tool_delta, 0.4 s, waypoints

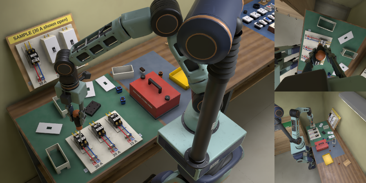R -228 903 743, 0 100 0, -93 0 36, 32. Base. Camera 1920, 0 71 70, 100 -1 0

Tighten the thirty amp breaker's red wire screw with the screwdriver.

R504496501501499610468
